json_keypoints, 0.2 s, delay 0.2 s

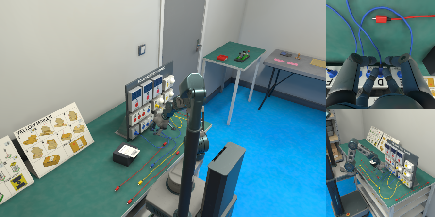R 466 -287 90, 49 4 -87, 57 74 35, 28, tips 0 -29 157, 28 0 158, 0 19 159, -18 0 159. Base. Camera -444 914 1214, 49 -69 -53, -80 -60 4
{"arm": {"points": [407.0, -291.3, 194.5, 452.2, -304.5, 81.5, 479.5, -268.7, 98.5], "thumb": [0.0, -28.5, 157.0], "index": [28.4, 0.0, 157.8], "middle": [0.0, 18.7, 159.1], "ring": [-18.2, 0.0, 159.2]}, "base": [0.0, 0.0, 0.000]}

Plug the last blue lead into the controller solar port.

{"arm": {"points": [444.0, -285.3, 166.6, 493.9, -295.2, 56.7, 513.6, -271.1, 68.5], "index": [29.1, 0.0, 158.4], "middle": [0.0, 2.9, 151.8], "ring": [-2.4, 0.0, 151.5]}}
